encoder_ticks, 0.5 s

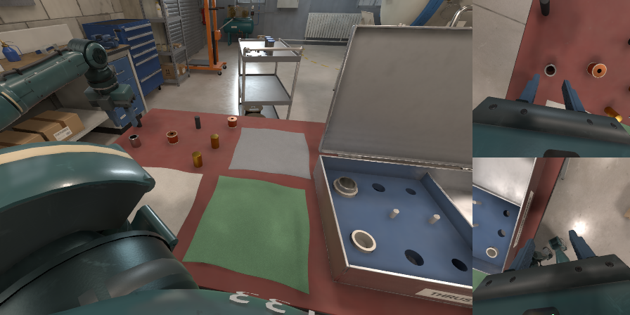R joints 132 64 -111 129 -75 91 -98, 358 -257 170, 17 -6 -98, -35 -94 -1, 68. L joints 90 110 -80 85 86 -91 17, 249 694 102, 12 12 -99, 68 -74 -1, 45. Torso joints 278. Base. Head 43 40. Camera 91 58 415, 56 52 -64, 68 -73 0
3555,2782,788,3514,1191,3088,933,68,3071,3295,1138,3014,3025,1014,2247,45,278,0,0,2048,2538,2504

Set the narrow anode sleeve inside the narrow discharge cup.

3555,2781,787,3514,1191,3088,934,68,3066,3296,1119,3012,3026,1038,2246,45,278,0,0,2048,2537,2504
